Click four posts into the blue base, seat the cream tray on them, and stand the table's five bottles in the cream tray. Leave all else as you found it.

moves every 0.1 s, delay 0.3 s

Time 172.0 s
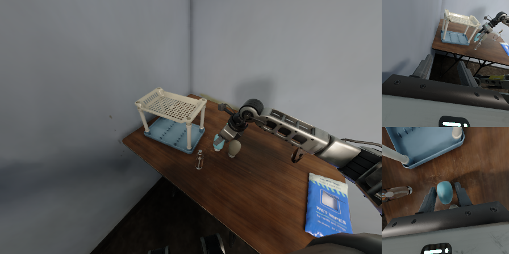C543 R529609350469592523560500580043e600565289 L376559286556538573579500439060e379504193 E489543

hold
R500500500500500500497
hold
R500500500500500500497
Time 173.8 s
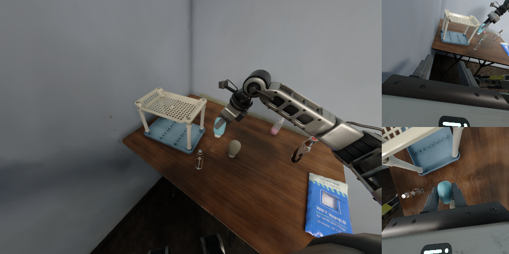C543 R525581353469592524562500579030e595557299 L376559286556538573579500439060e379504193 E489543

R482450515500503500500
R477457519500504500500e471468523
R472466524500505500500e467467521
R467475530500505500500
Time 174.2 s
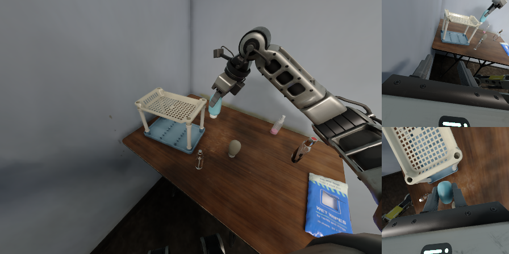C543 R518559360470592525565500576030e584547310 L376559286556538573579500439060e379504193 E489543

R463485532501506500500
R467499528501505500500
R476511521501504500500
R487520513
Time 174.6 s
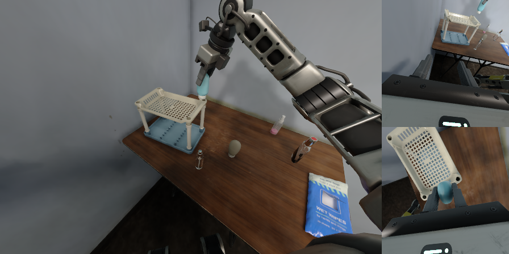C543 R504548372473592527571501571030e567535319 L376559286556538573579500439060e379504193 E489543

R495523505
R500515501
hold
hold
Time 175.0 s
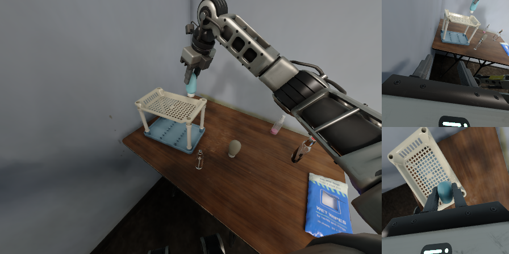C543 R497554378474592528573500568030e560536320 L376559286556538573579500439060e379504193 E489543

hold
R500509499
R500517499500500501500
R500521499
R500520499
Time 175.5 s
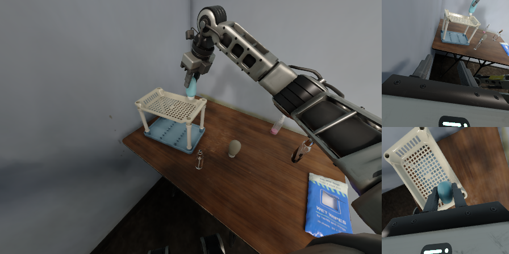C543 R497556378474592528573500568030e561537320 L376559286556538573579500439060e379504193 E489543

R500516499
R500510500
R500504500
hold
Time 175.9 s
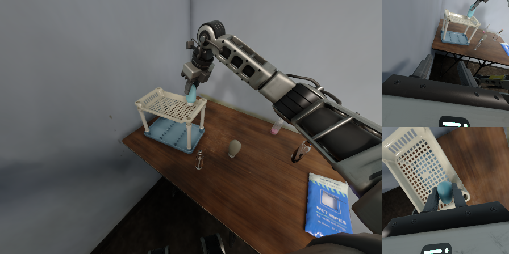C543 R497565377473592528573501568030e563542318 L376559286556538573579500439060e379504193 E489543

hold
R500502500499500500515
hold
hold
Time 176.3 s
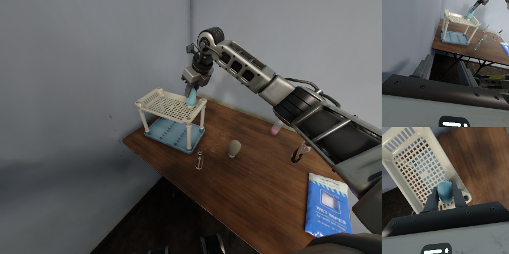C543 R497566377473592529573501568030e563543318 L376559286556538573579500439060e379504193 E489543

hold
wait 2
R501490499
R502480498
R503473498
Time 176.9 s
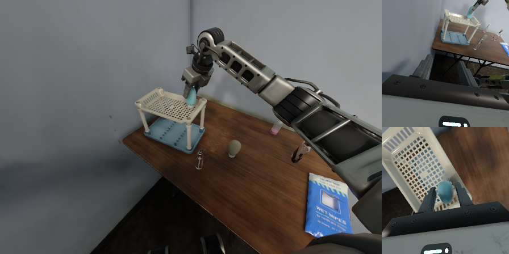C543 R497567377473592528573501568045e563543318 L376559286556538573579500439060e379504193 E489543

R503472497
R506475494
R511483491500499500503
R518497487500498500500
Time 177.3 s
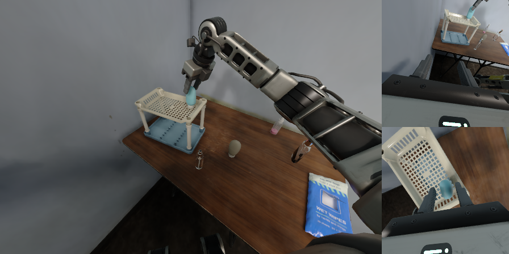C543 R498556376473592528573501568045e563537319 L376559286556538573579500439060e379504193 E489543

R523511482500497500500
R528520479500496500500e533523487
R531525477500496500504e536524483
R533529475500496500500
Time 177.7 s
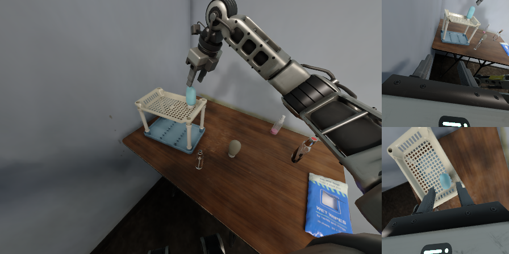C543 R504553372472592528572501570048e571539317 L376559286557538573579500439060e379504193 E489543

R534531474499496500500
R533533474499495500500
R532534475500495500503
R532535475500496499500
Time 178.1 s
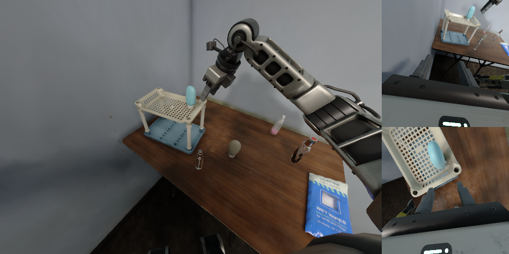C543 R517564361470592526567500574052e588548308 L376559286557538573579500439060e379504193 E489543

R532535476499496500500
R531536476499496500500
R530536477500496500500
R526532480500496500500
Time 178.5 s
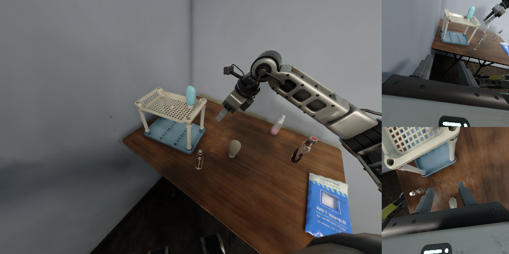C543 R531579350469592524562500578055e604552292 L376559286557538573579500439060e379504193 E489543

R520525485
R511514492500499500500
hold
hold
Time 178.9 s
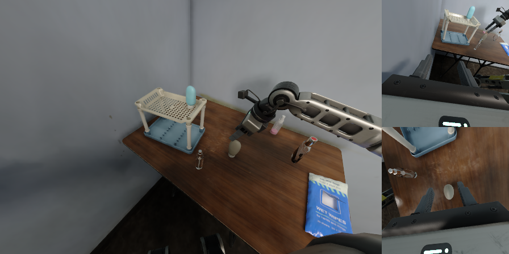C543 R544594340468592522558501582055e615548278 L376559286557538573579500439060e379504193 E489543

hold
R500500500
R500501500499499500497
R499507502500496499500
R498514504500494499497
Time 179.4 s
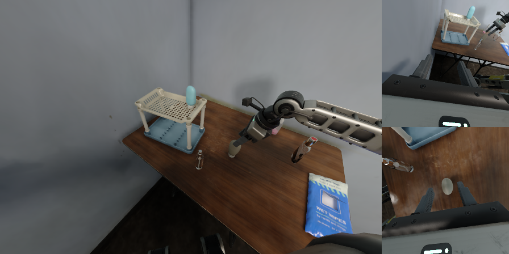C543 R545596339467592522557501582055e616548277 L376559286556538573579500439060e379504193 E489543

R498523504500495499500
R497528503500497500497
R497524502500498500500
R498516501500499500497
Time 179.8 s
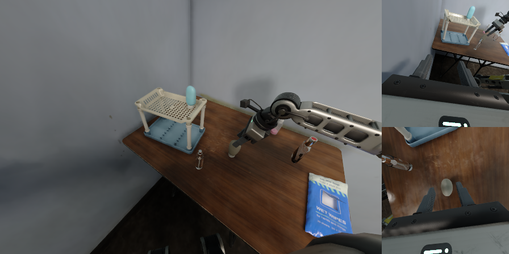C543 R545600340467592520552500585049e614551279 L376559286556538573579500439060e379504193 E489543

R500508500
R500503500
hold
R499500500500500500497
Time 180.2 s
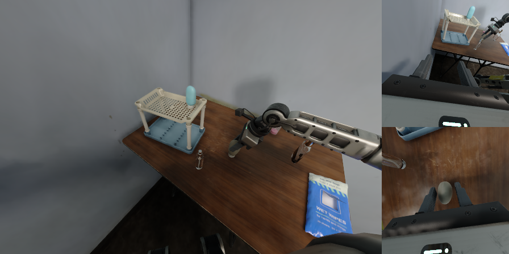C543 R544610341467592519550501587043e613554279 L376559286556538573579500439060e379504193 E489543

R499500500500500500496
R500500500
R500500500500500500497
hold
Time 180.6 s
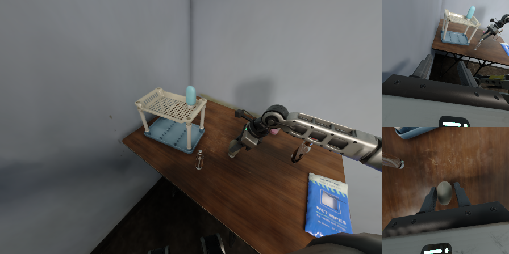C543 R544610341467592519550501587039e612554279 L376559286556538573579500439060e379504193 E489543

R500500500500500500497
hold
R500500500500500500497
hold
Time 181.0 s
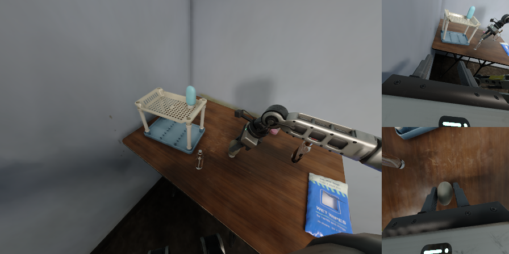C543 R544610341467592519550501587033e612554279 L376559286556538573579500439060e379504193 E489543

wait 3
R498488501
R495475502
R488465504
R481459506
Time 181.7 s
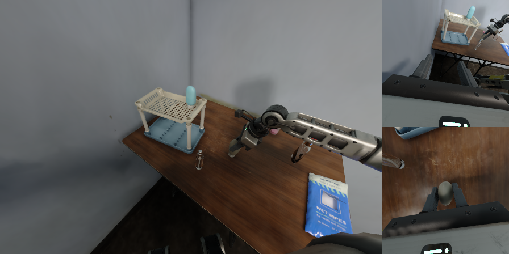C543 R543608341466592519550501587033e612554279 L376559286556538573579500439060e379504193 E489543

R475455508
R472455510500499500500
R471455511
R471455510
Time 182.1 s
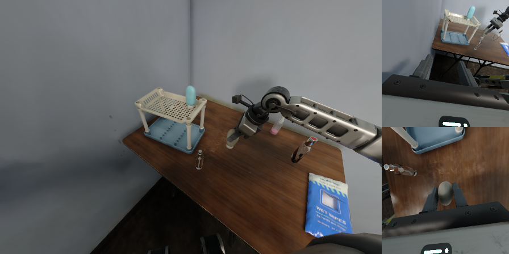C543 R536591344467592519550501587033e608553287 L376559286556538573579500439060e379504193 E489543

R471455509
R471455510500499500500
R470456510
R468460511
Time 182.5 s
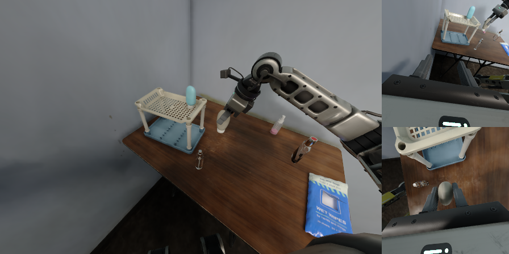C543 R523571348467592518549501587033e596551301 L376559286556538573579500439060e379504193 E489543

R463468512500499500500
R458477514
R453488516501499501500
R450495517501499501500
